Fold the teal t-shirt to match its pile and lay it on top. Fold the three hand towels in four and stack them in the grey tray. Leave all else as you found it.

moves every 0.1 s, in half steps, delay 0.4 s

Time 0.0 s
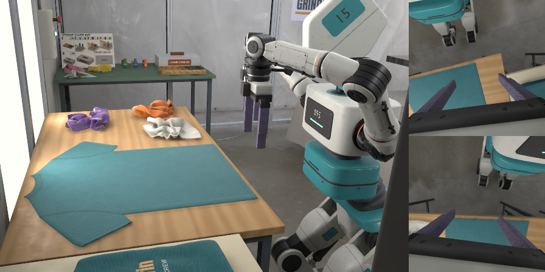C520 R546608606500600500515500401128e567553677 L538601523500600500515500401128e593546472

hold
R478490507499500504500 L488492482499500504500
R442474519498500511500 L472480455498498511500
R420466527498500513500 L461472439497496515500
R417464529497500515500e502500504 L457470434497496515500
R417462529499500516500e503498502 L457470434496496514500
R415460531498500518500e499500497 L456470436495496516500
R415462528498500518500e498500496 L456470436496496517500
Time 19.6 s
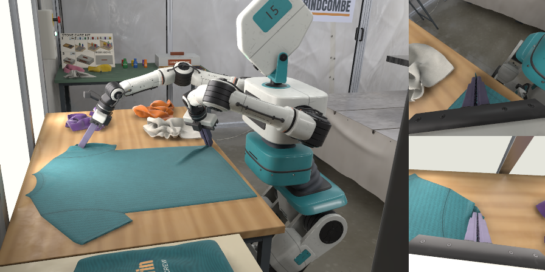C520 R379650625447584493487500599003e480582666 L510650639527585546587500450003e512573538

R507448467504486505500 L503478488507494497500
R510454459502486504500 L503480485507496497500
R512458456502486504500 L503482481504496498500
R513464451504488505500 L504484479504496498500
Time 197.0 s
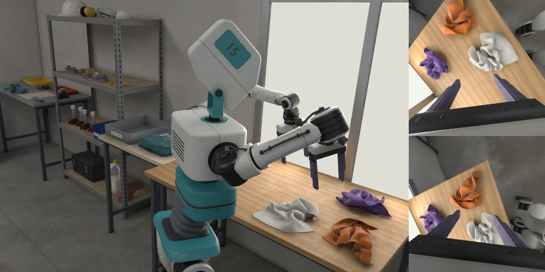C518 R622649576520598507408521466100e592569499 L600649634520598507408521466100e532583680

B506501560
B505501556
B505500551
L502500499 B505500545
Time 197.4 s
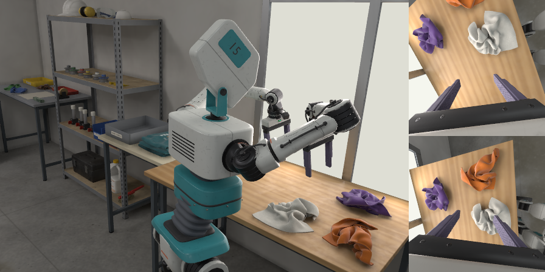C518 R620649604518598511418521447100e607569523 L586649657518598511418521447100e509583687

R502500499 B504500539
B503500533
B502500526
R501500497 B502500520
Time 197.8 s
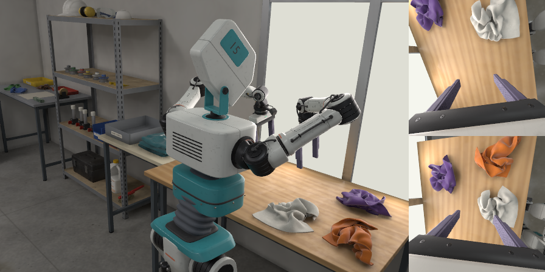C518 R614649624516598514427521435100e614569542 L572649671516598514427521435100e491583689

L501500497 B502500513
B501500507
L502500499500502500500
hold
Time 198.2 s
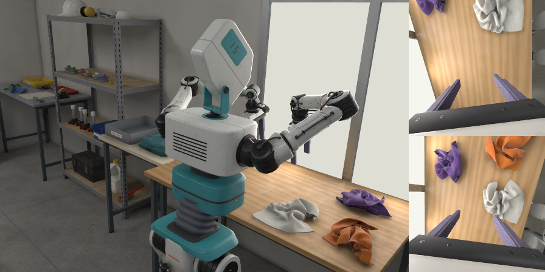C518 R609649634515598515433521429100e617569553 L564649677514598515433521429100e482583688

hold
hold
R504502485500496500497 L500504482500500500497
R508504465498492501491 L500508458498500501491
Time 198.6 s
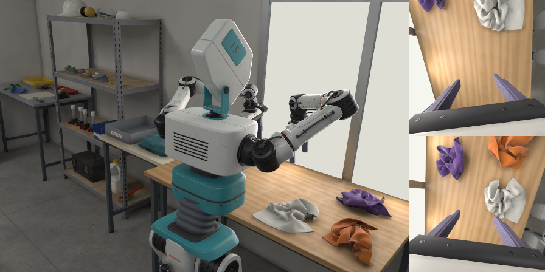C518 R609649636514598515434521428100e618569554 L563649678514598515433521428100e481583688

R513510443497486504500 L502514435499502503500
R516516431497482504484 L503520419497502504490
R517522428496480502500 L503526412
R515526429496478502494 L502530415497502504494
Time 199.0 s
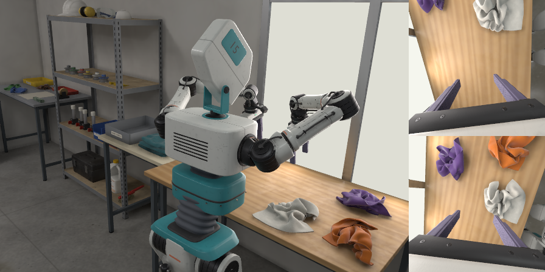C518 R609650634514598515435521427100e618569553 L563650676514598515433521428100e481583688

R512530432495476503500 L501536418495502504500
R513536434495476503494 L503540417495500503494
R510542438495476503500e511552439 L503544421496502502500
R507546441496476502494e511562444 L502548424497502504494e550508474
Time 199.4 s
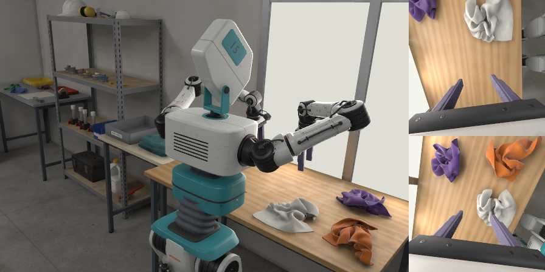C518 R613654619510598515446518418078e622574538 L564655658512598514432518429078e488582686

R508550447496476502500e505556451 L501552427495502504500
R505554451494474501494e503548459 L501554428496502502494
R499556456494472501500e501546469 L501558433496502502500
R497558461496472500494e499542470 L500560436496502502494
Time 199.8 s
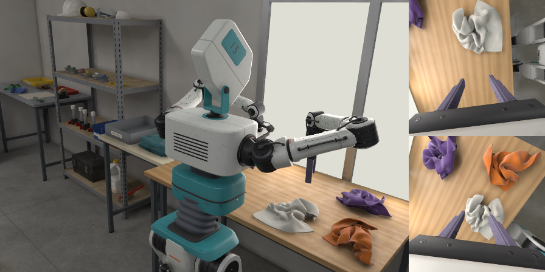C518 R615662605506599514462515409066e625584524 L564664640510599511431515429066e499584681

R495566467496472502500e499538479 L500566440495502503500
R493572472496472502496e499534489 L501570446496502502496
R492578479496472500500e504532498 L500576453496502502500
R493580481497474499500e504530503 L498576459496502502500
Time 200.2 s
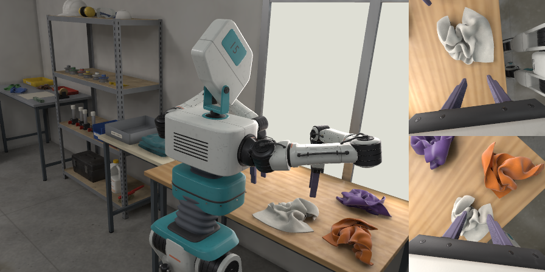C518 R616674594502599511481511402054e626596514 L564676625508599509430512430054e511588675

R494568487497480499500e505522506 L501562469
R495548494497486499500e506512508 L500544480498502501500
R496524497500492500500 L500522491
R499508498500498500497 L501506497500500500497
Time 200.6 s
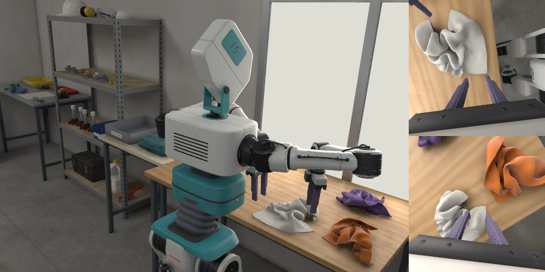C518 R614693588499600508505508400050e626605511 L564695612506600506429508430050e522599667

L500500500
hold
hold
L500500500
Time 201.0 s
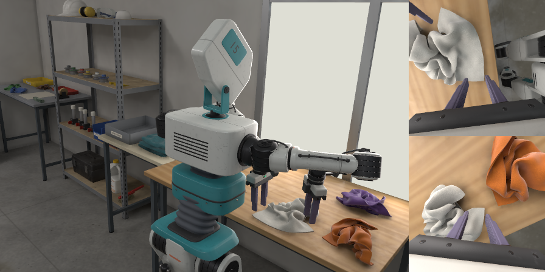C518 R614699587499600507512507401050e627607512 L565701610505600505428507431050e525603665

hold
hold
R499514498500496500500 L499512498
R496528497500492500500e503514501 L498526496500502500500
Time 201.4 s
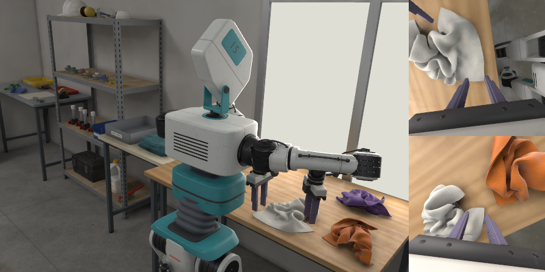C518 R614699587499600507512507401047e627607512 L565701610505600505428507431047e525603665

R496534497500492500500e503520505 L498530496498504501500
R496532497500492500500 L499528498500504500500
R495532498500490500500 L499530498
R496530495500490500500 L498528496500502500500
R498518496 L499516498
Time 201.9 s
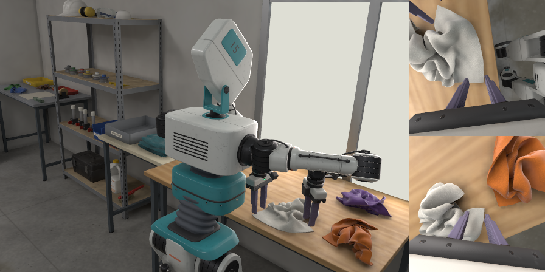C518 R613704586499600507516507402047e627610513 L564705609505600505427507432047e526605664

R499506498 L500504500
hold
hold
L500500500
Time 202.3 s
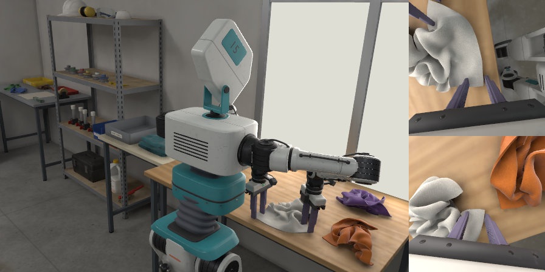C518 R612710586498600506522507403047e628611515 L564710609505600505426507433047e526609663

R500504500 L500502500
R500506500 L500504500
R500506500 L500506500
R500506500 L500506500
L500506500
R502506499500500500492 L500506500500500500493
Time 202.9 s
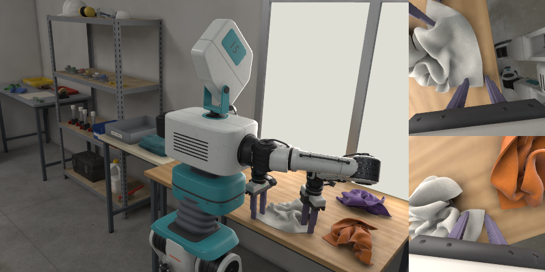C518 R612711586498600507522507403047e628612515 L564711609505600505426507433047e526609663

hold
hold
hold
R499504498 L501504502500500500497
hold
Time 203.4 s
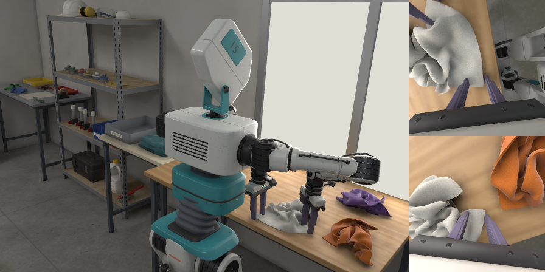C518 R612711586498600507522507403046e628612515 L564711609505600505426507433047e526609663

R500506500500500500492 L501504502500500500494
R499506503 L504506503
R498504505500500500492 L504506505500500500492
R499506507 L507504506
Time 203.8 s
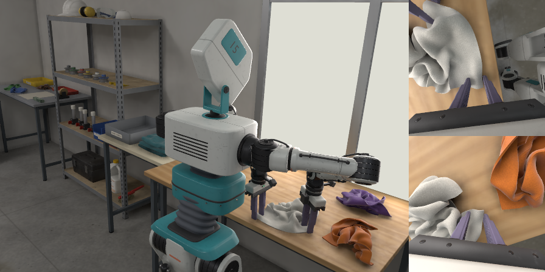C518 R612711586499600507522507403039e628612515 L564711609505600505426507433038e526609663

R499506507500500500492 L505506506501500502492
R498504510 L506506508
R499504507498500501492 L505506506498500501492
R499506507498500501492 L508506507498500501492
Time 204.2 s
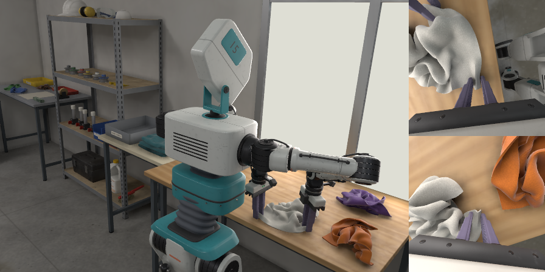C518 R612711586499600507522507403024e628612515 L564711609506600505426508433024e526609663

R499506507 L505506506
R497506508 L506506508
R498506510 L509506509
R498506510 L509506509
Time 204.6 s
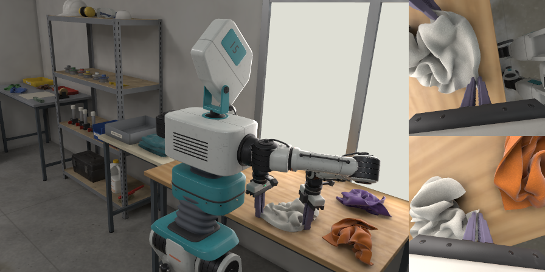C518 R612711588498600507522507403006e629612517 L566711610505600504426507433007e526610663

R500506509 L506506508
hold
hold
hold
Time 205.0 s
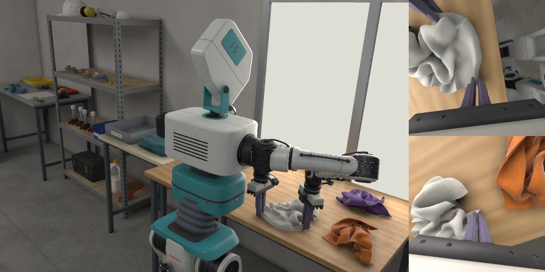C518 R611711589498600507522507403006e629612519 L567711611505600504426507433007e526610664

R503488501502506499500 L503488507502500499500
R504466498502514499500 L505468511
R505442497502520499500 L506442513502500499500
R505424497504526500500 L504424518504500498500
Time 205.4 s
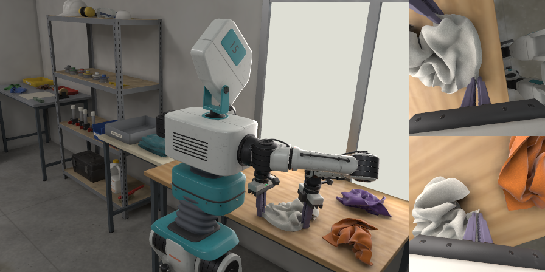C518 R611711590498600507522507403006e629612520 L567711612505600504426507433007e526610664

R506418499504528500500 L505418520503500496500
R506420499503526501500 L503418521503500496500
R504420503503524501500 L503418525
R501420506504524498500 L501420526502500499500
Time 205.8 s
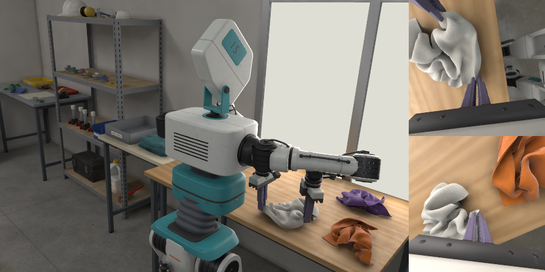C518 R612701590500600509511509401006e628610516 L569702614506600506426508433006e525605665

R499422512504524498500 L499422529504500498500
R496424515503522501500e501472511 L496422533503498496500
R494424520503520501500 L495424536503498496500
R493424523502522499500 L494426538504498498500
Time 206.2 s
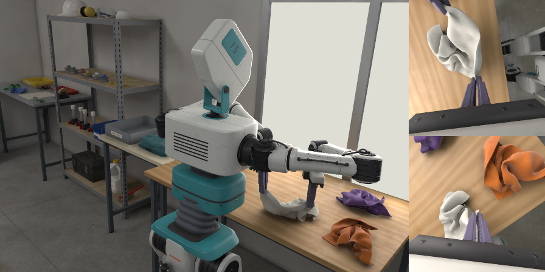C518 R613683590501599512491512401006e626607509 L569683619508599507426511434006e519594669

R490426525502520499500 L492426539504498498500
R491426527504520498500 L490426540504498498500e458462513
R489426528504518498500 L488426541504498498500e457462512
R489426528504518500500 L488426539504496498500e457468512
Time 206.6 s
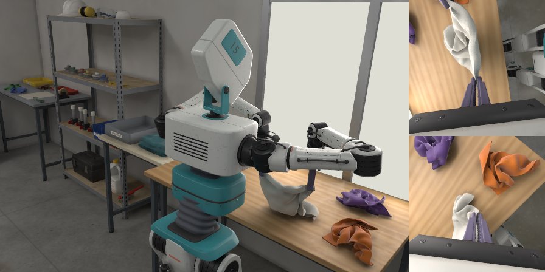C518 R612664594505599514472515405006e626600512 L568664628511599510427515433006e509584674

R487426528504516500500 L488426539503496496500e460472508
R486426527504516498500 L487426537e459472506
R485426525504514498500 L484424536504498498500
R484424523505512497500 L483424535505498497500
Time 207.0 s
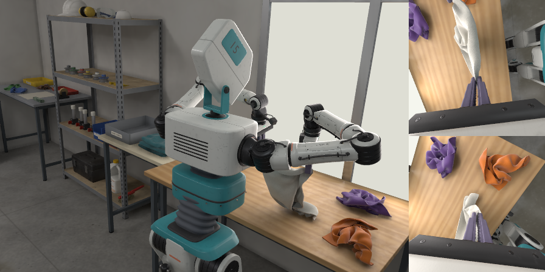C518 R609647600508598516459518410006e627592519 L565648636513598512429518432006e500576677

R486424522505512497500 L483422530505498496500
R485422520504512498500e483452526 L483422530505498496500
R485422520505512496500 L483422530505498497500
R485422520505510496500 L483422530505498497500
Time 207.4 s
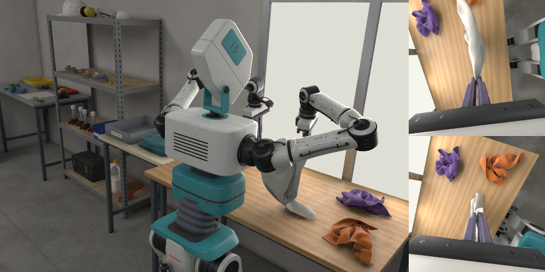C518 R606630606511598518450521416006e625583526 L562631644515598515430521432006e491570678

R484422523505510497500 L484422527505498496500
R483422524505510497500e468448522 L484422527505498496500
R482422522506510495500e460440514 L481422529505498496500e473472484
R483422519506508495500e462448518 L480422527506498495500e464460475
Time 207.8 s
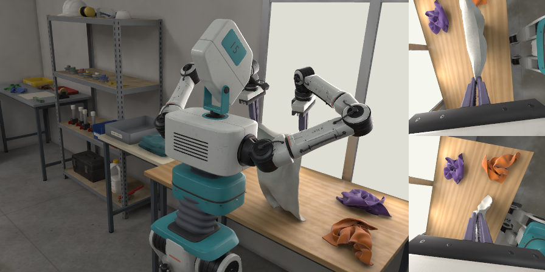C518 R603613610515597520444525421006e621573532 L558613651518597518432525431006e484565677

R483422519506508495500e465456523 L480422527506498495500e460454466
R482422522506506495500 L481422525506498495500e463460464
R480420523506506495500 L481420525506498495500e474470473
R481424520506506495500 L479424526506498495500e483478477
